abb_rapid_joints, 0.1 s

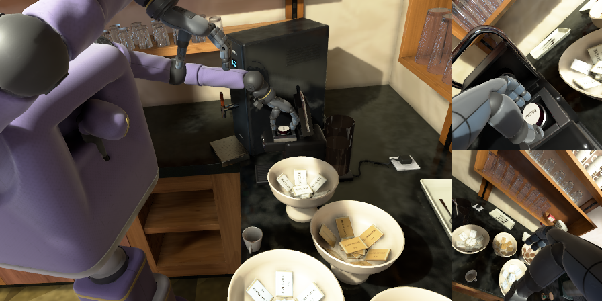R joints 119 1 -81 89 -98 99 -93, 408 71 1518, 0 0 -100, 100 0 0, 83, tips 17 -11 104, 26 92 107, 7 92 107. L joints 33 57 -36 80 45 -53 29, 528 494 1129, -1 1 -100, -97 -23 1, 50, tips 17 -7 106, 26 -73 107, 7 -73 107. Torso joints 628. Camera 626 -542 1728, -25 80 -55, 97 23 -11
T_ROB_R: MoveAbsJ [119.1,0.9,-81.0,88.7,-98.4,98.6,-93.5], vmax, fine, tool0;
T_ROB_R: g_MoveTo 82.6;
T_ROB_R: Set_thumb [16.7,-10.8,104.2];
T_ROB_R: Set_index [26.3,91.7,106.6];
T_ROB_R: Set_middle [7.2,91.7,106.6];
T_ROB_L: MoveAbsJ [32.7,56.9,-35.7,79.8,45.3,-53.5,28.7], vmax, fine, tool0;
T_ROB_L: g_MoveTo 50.0;
T_ROB_L: Set_thumb [16.8,-7.0,105.8];
T_ROB_L: Set_index [26.3,-72.6,106.6];
T_ROB_L: Set_middle [7.2,-72.6,106.6];
Set_torso [628.0];

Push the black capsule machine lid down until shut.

T_ROB_R: MoveAbsJ [119.2,0.9,-81.0,88.7,-98.4,98.7,-93.4], vmax, fine, tool0;
T_ROB_L: MoveAbsJ [30.8,61.9,-34.5,87.2,45.7,-54.9,33.1], vmax, fine, tool0;
T_ROB_L: g_MoveTo 50.4;
T_ROB_L: Set_thumb [16.9,-6.8,105.8];
T_ROB_L: Set_index [26.3,-72.9,106.6];
